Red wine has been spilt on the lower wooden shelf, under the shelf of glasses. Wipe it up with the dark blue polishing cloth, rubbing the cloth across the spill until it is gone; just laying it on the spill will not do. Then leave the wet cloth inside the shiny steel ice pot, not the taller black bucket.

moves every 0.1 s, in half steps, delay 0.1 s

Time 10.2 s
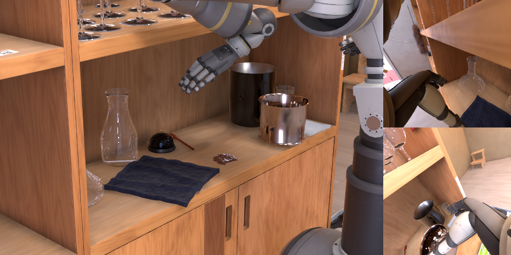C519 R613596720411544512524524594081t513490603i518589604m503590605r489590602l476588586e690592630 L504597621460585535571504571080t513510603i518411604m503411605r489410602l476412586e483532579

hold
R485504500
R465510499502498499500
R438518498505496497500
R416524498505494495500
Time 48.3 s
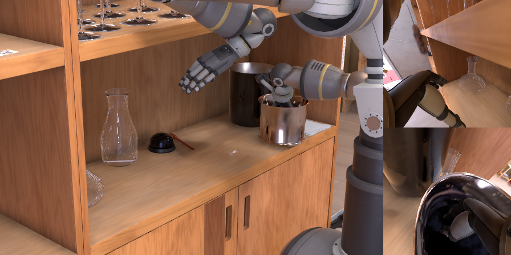C519 R566664735464593499564526573002t512532604i519545606m508548606r490543600l477569592e632612673 L504597621460585535571504571080t513510603i518411604m503411605r489410602l476412586e483532579

hold
Ri496472485
Rt505531482i497479490m496488494r500504501l500501500
Rt502507496i499501499m496503498r500511503l500503500
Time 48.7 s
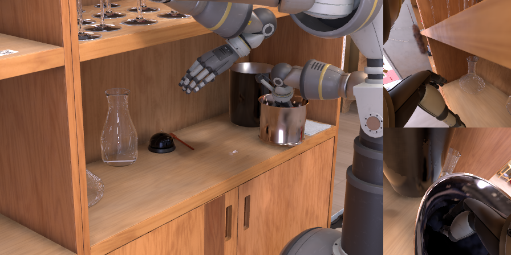C519 R566664735464593499564526573003t512531604i519545606m508548606r490543600l477569592e632612673 L504597621460585535571504571080t513510603i518411604m503411605r489410602l476412586e483532579

Rt501482501i499519500m497517499r500522503l500504500
Rt502475501i499524499m498519499r500525502l500504499
Rt502472501i499525498m498520500r500522500
Rt500486500i500521497m497518499r500518498
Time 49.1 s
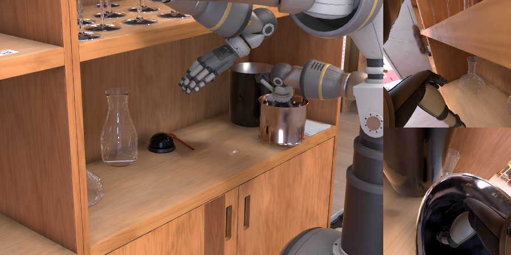C519 R565664735464593499564526573037t513513605i517562606m505564605r490564603l477573592e632612673 L504597621460585535571504571080t513510603i518411604m503411605r489410602l476412586e483532579

Rt500497500i500516497m497514499r500514498
Rm498510499r501510499
R504494501t500502500m498507500
R504476501i501504500m498504501
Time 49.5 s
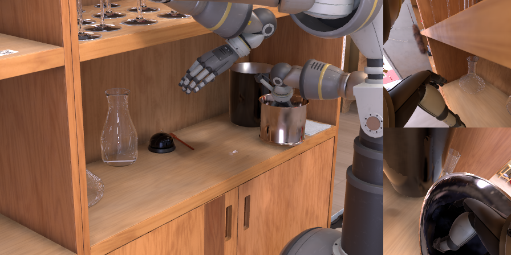C519 R565664734464593499564525573059t513506605i517578603m503577603r489577601l477574591e632612673 L504597621460585535571504571080t513510603i518411604m503411605r489410602l476412586e483532579

R502450501i501502501m499502501r500502500
R500424500i501499501m499500501r500499501
R499408498i500494502m501497501r500495501
R501406496i500493502m501494501r500494501e504490522
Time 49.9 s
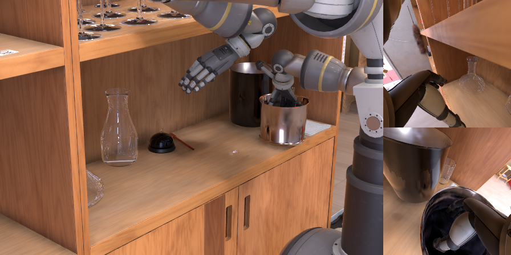C519 R566651734464593499564526573060t513507604i518579604m502579605r490579601l477574591e633612674 L504597621460585535571504571080t513510603i518411604m503411605r489410602l476412586e483532579

R504418493507500504500i500494501m501494500r500495500
R508432486521502508500m501496500
R514446479529504508500
R515454475531504508500
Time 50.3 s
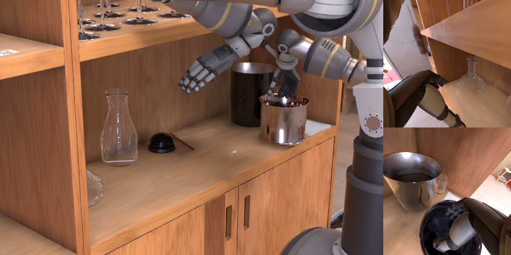C519 R567635732461592508564521574053t513507604i518572605m503573605r490573602l477574591e636611675 L504597621460585535571504571080t513510603i518411604m503411605r489410602l476412586e483532579

R513460466532504511500
R510464455532506513500
R506470438529504514500e536508458
R500476421527502514500e535508454
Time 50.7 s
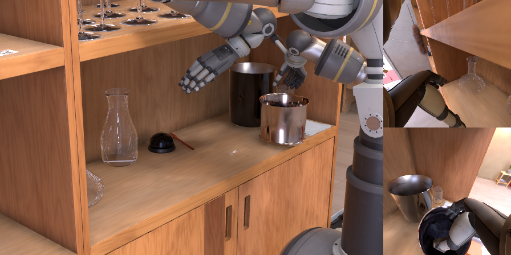C519 R569626725454583530565509575053t513507604i518572605m503572605r490573602l477574591e644613669 L504597621460585535571504571080t513510603i518411604m503411605r489410602l476412586e483532579

R498482423524502511500e527506453
R497486433518502509500e517506459
R499492450512500507500
R497496464509500506500
